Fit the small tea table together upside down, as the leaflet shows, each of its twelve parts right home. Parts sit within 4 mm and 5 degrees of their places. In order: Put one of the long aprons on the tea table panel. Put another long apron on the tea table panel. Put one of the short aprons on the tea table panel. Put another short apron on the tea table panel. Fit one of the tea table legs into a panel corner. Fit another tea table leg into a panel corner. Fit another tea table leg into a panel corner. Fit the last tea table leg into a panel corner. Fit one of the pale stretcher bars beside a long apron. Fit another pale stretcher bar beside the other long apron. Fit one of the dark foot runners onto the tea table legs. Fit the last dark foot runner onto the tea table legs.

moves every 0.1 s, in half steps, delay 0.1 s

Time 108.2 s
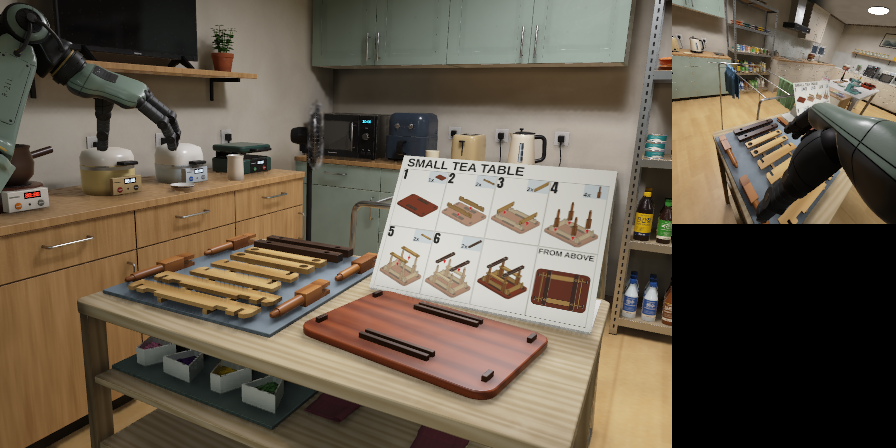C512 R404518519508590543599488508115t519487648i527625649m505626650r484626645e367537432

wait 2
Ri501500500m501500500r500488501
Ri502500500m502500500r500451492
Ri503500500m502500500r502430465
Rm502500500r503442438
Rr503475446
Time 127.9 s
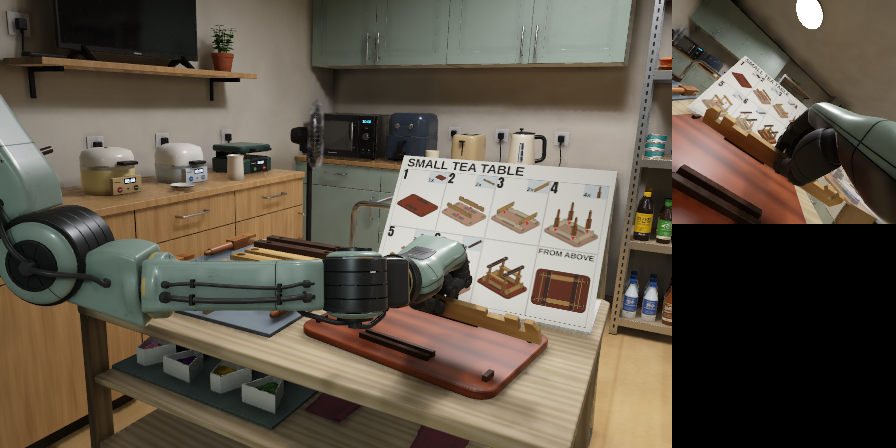C512 R540569443541575551547434558003t521547647i531569650m508569649r487552567e421542401

R493500484 B510500500
R495498488 B507500500
R496498492
hold
hold
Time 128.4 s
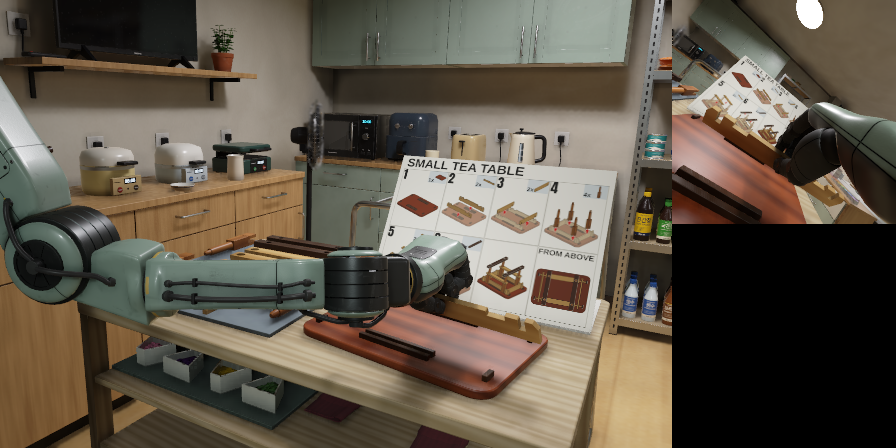C512 R541569443541575551547434559003t521547647i531569650m508569649r487552567e421543404

hold
hold
R503498518
R508498534498500502500
R512496549
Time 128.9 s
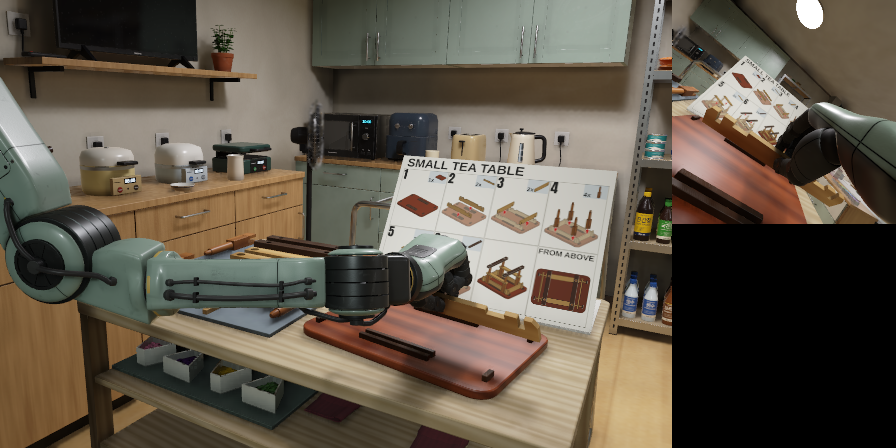C512 R541569446541575551547434559003t521547647i531569650m508569649r487552567e422543404

R515496559496500502500
R520500573496498504500
R522506583496498504500
R520516579494500504500
R517524567494500504500
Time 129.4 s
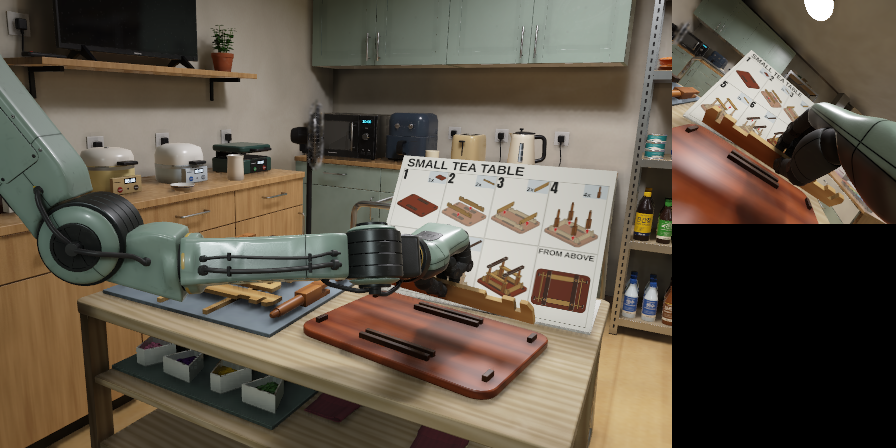C512 R546570465538579549549438562003t521547647i531569650m508569649r487552567e427540411

R510526543
R505526520498500500500
R500520506
R500508500
Rt502513495
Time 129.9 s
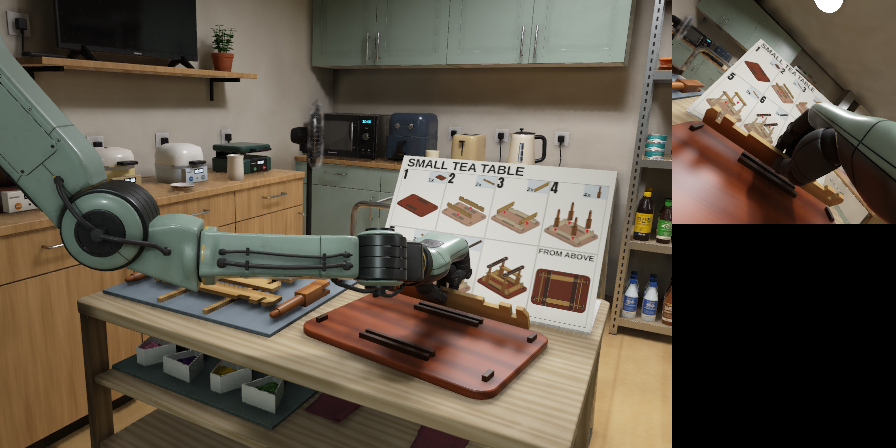C512 R548577473536581547550441563003t521547647i531569650m508569649r487552567e431537416

R500502500
hold
hold
R500498498498502502500
R500500496496502504500
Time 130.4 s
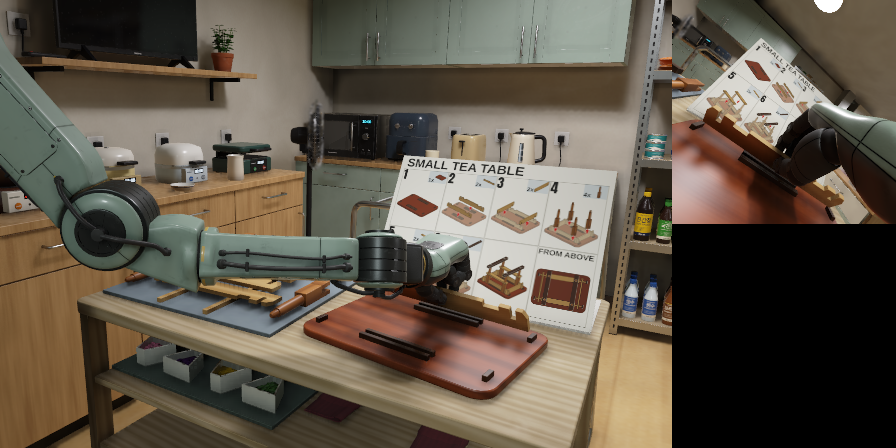C512 R548577473536581546550441563003t521547647i531569650m508569649r487552567e431537416

R500504498
R500508498
R500508498
R500504496
R500500496498500502500
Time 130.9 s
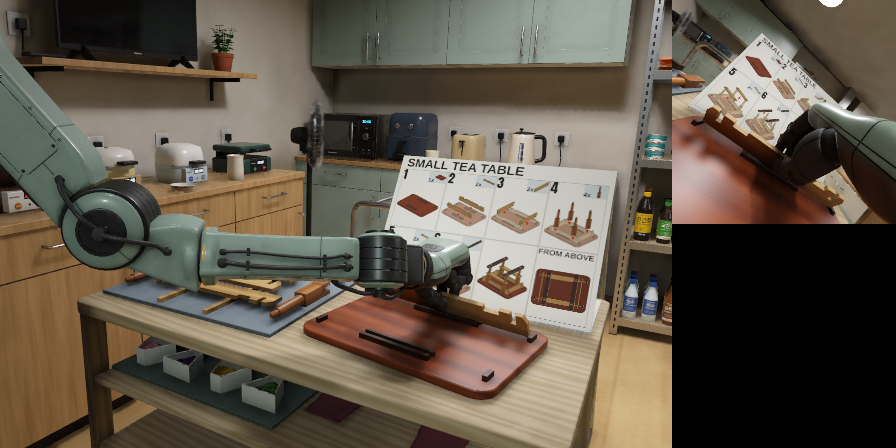C512 R548579472536582545551443564003t521547647i531569650m508569649r487552567e431536416

R502500498494500504500
R504498500490500508500
R506498504485500511500
R508498508479500515500
R509498510475500519500
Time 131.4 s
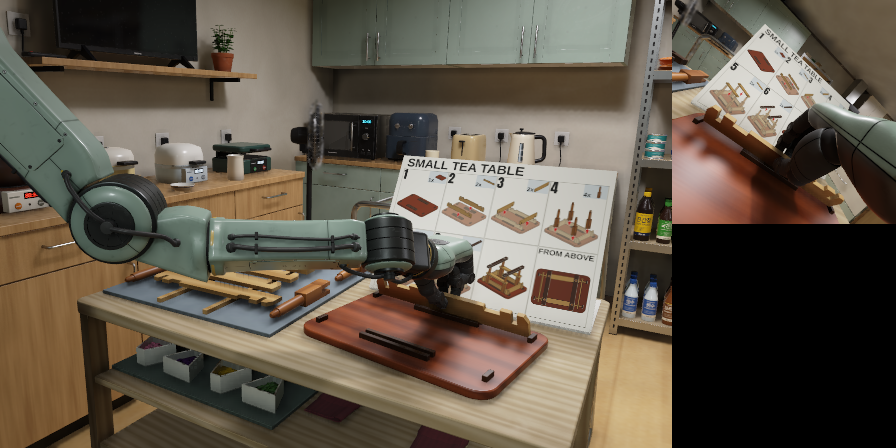C512 R548579473530588537554453569003t521547647i531569650m509569649r487552567e433535417

R509498510475500521500
R509498510475500521500
R508498508477500517500
R506500508481500513500
R504502506490500509500
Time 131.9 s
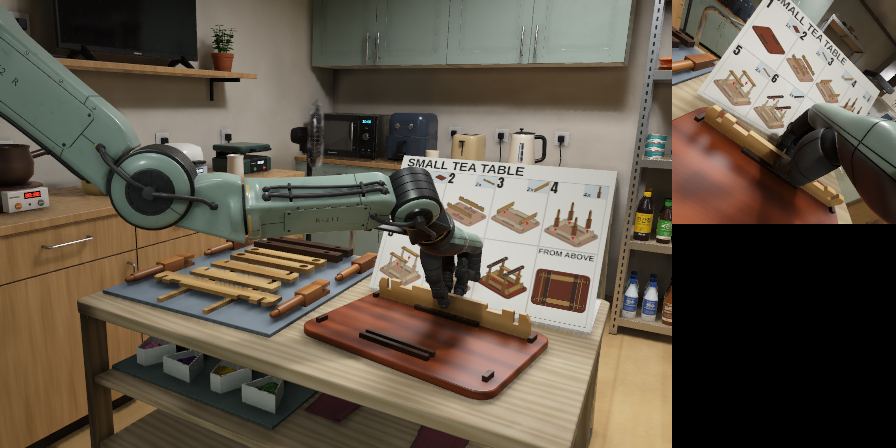C512 R550579474513598516560479577003t521547647i531569650m509569649r487552567e443525423

R502502504494500506500
hold
R500500502
hold
hold
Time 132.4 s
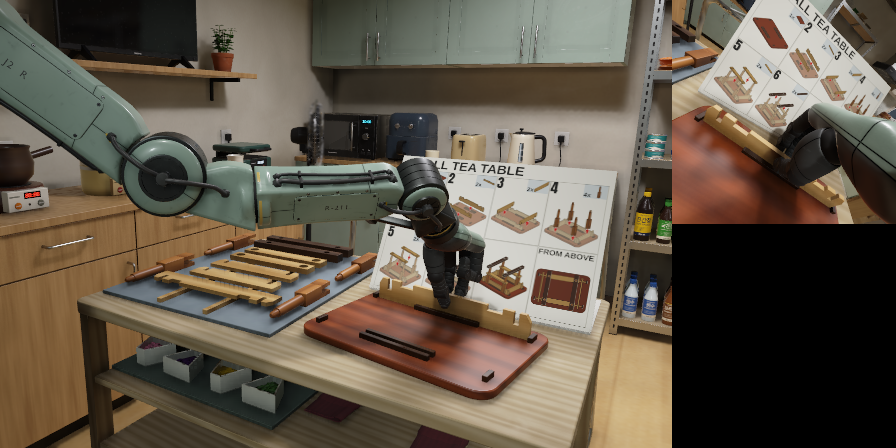C512 R550580475510599512561485578003t521547647i531569650m508569649r487552567e446522425

Rt501510497i499496499m499495498
Rt500503499i500499499m500498499
Rt500499500i500501500m500501500
hold
Rt500499500i500501500m500501500
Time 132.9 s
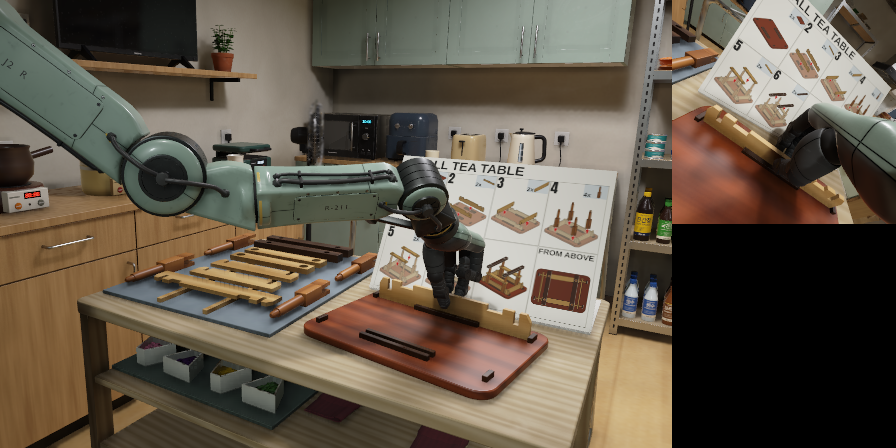C512 R550580475510599512561485578006t521545648i531570650m508570650r487552567e446522425

Ri500501500m500501500
Rt500497500i500503500m500503500
Rt500496500i500503500m500504500
Ri500503500r500499502
Rt499496501r500497507
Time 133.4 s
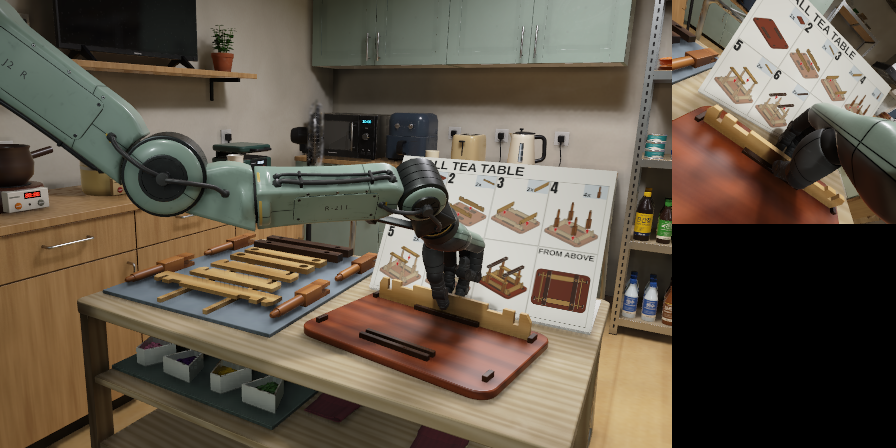C512 R550580475510599512561485578013t521542648i531574650m508574650r487552567e446522425

Rt499497501r500497508
Rt499497501r500498508
Rr500499505
Rr500500504
Rr500500502
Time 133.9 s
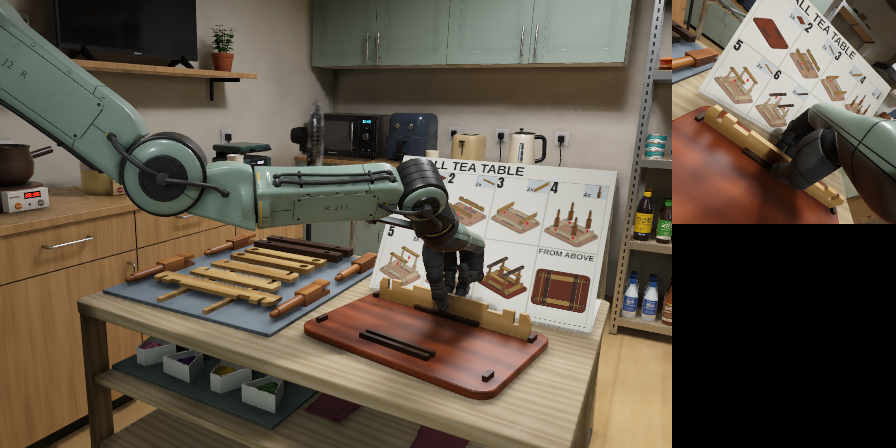C512 R550580475510599512561485578018t520538649i531575650m508575650r487548578e446522425

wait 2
R500498500
R500492500
R498486500
R492474502502500496500
R482464503504500492500t500498500i500501500m500502500
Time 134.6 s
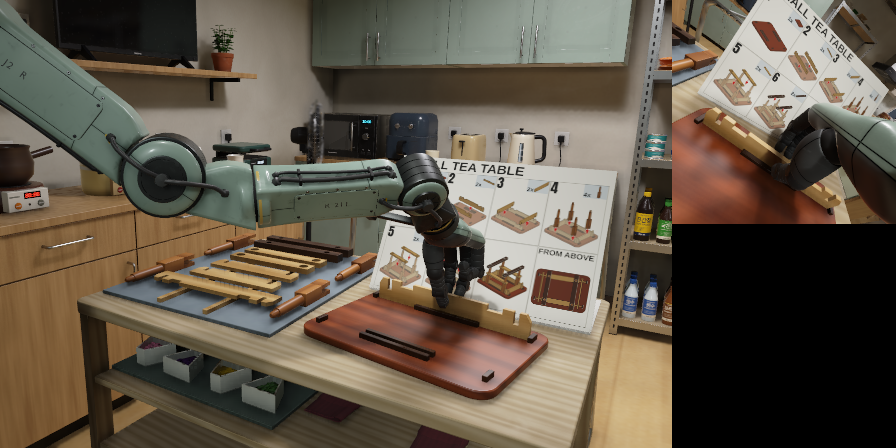C512 R550577475510599512561484578018t520538649i531575650m508575650r487549579e446522425

R466466506507498488500t500495500i500505500m500505500
R453470510509498482500t500492500i500508500m500508500
R443478513509496480500t500490500i500510500m500510500
R431484517511496479500t500489500i500511500m500511500
R419490520511496477500t500492500
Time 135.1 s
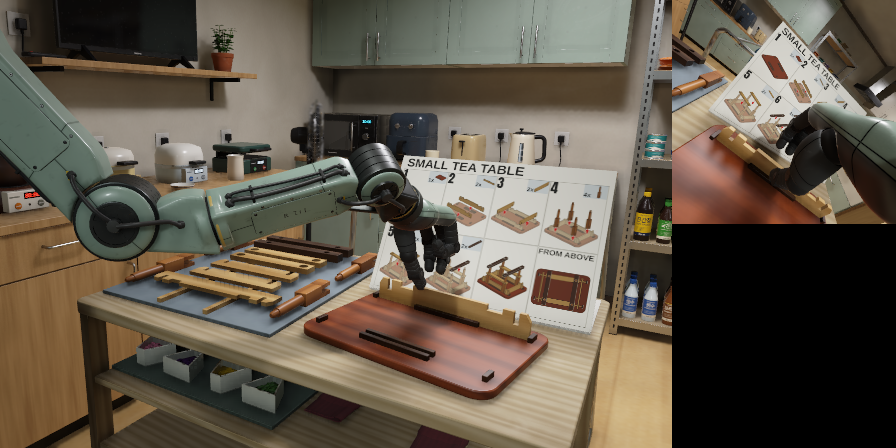C512 R537568478527594521555467577041t520526649i531586650m508587650r487549579e426539422

R409494522511496477500
R403494523511496477500
R395498525511496477500
R391500527511496479500
R390502529509496484500
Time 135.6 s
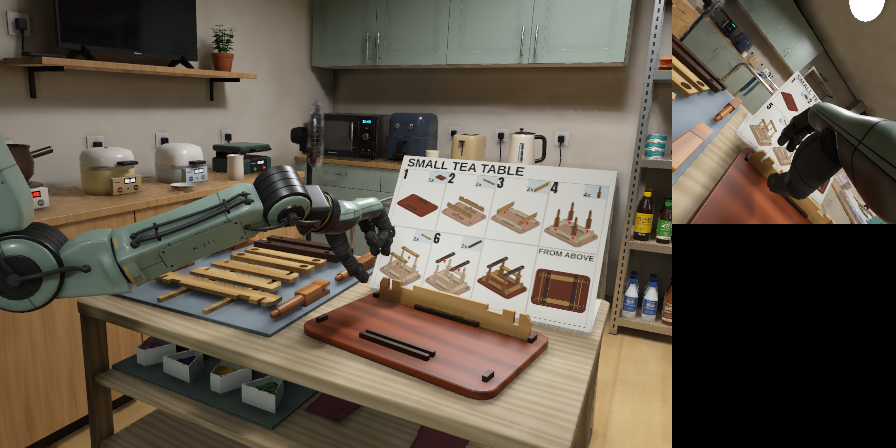C512 R513566484545584530544450574049t520522649i531590650m509591650r487549579e401552419

R390502529507496488500
R390502531500496498500
R392502531494496510500
R396502533487496517500
R398502531485496523500
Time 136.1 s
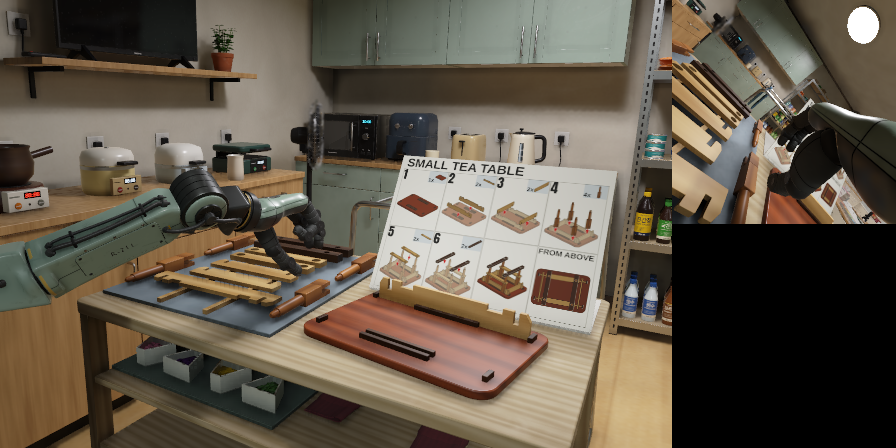C512 R480566492544585530542451577050t520522649i531591650m509591650r487549579e373557412

R398502531483496527500
R400506531480496531500
R408508530478496533500
R417512528478494533500
R429518527478494533500
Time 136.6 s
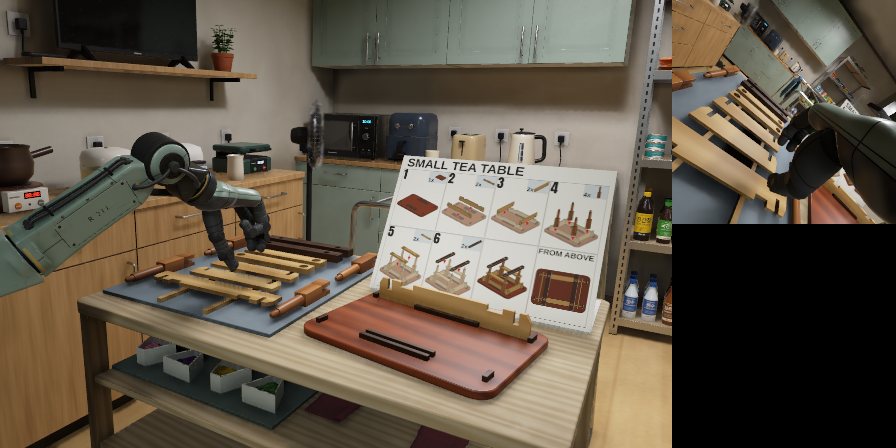C512 R453569499519597513548479585050t520522649i531591650m509591650r487549579e373557413

R441522521478496531500
R459524516483496525500
R473528511489498517500
R486526505496498510500
R496520502
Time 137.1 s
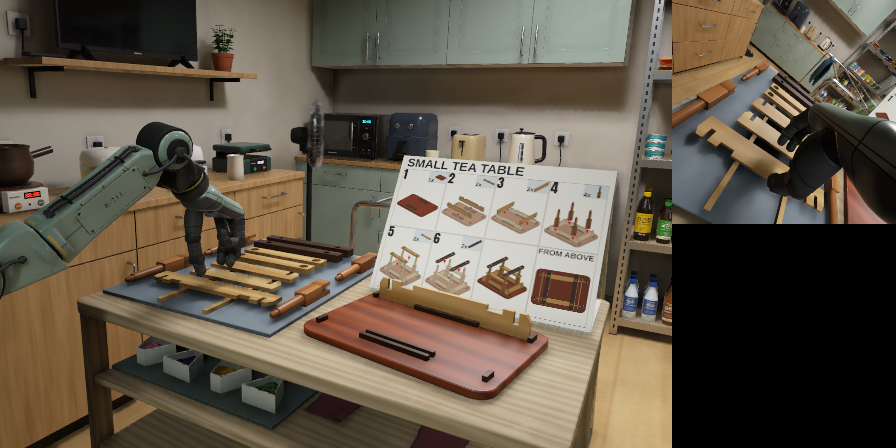C512 R442575502501600500549499587050t520522649i531591650m509591650r487549579e377557418

R500510500
R500504500
hold
hold
R500510498
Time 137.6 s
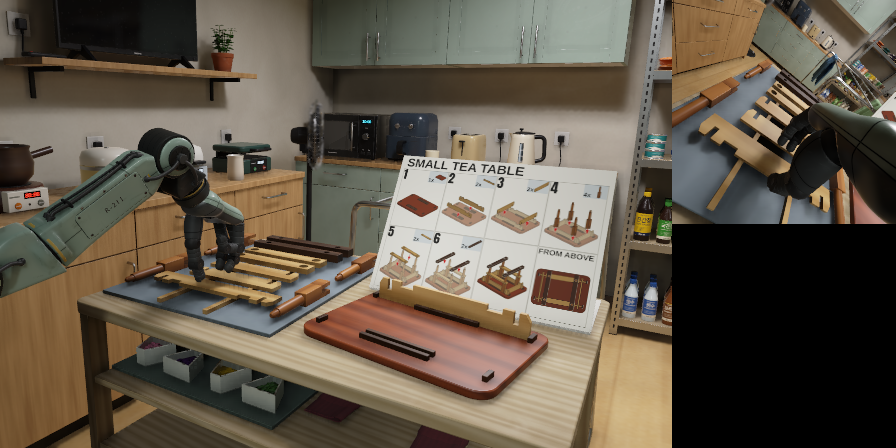C512 R442577502500600501548500588050t520522649i531591650m509591650r487549579e377557418

R500522498498500500500
R498528498
R498528496
R494520490
R493508488
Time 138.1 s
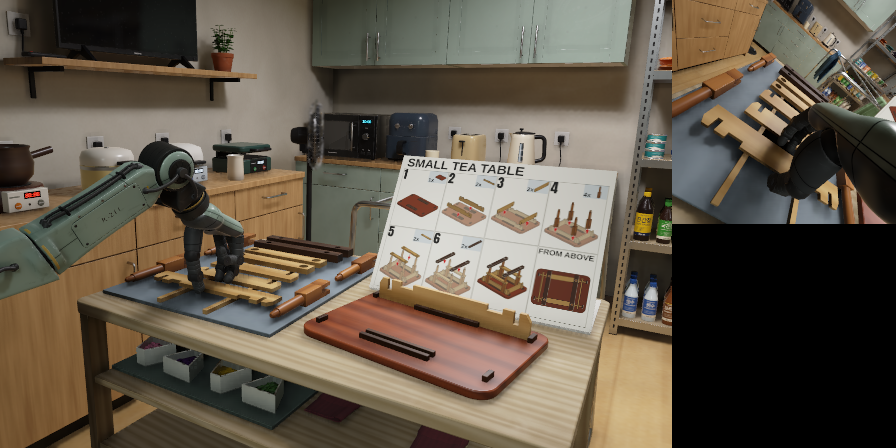C512 R442583501500600499548501588050t520522649i531591650m509591650r487549579e375557416

R493504486
R493506488
R496508496
R500508502
R502506502
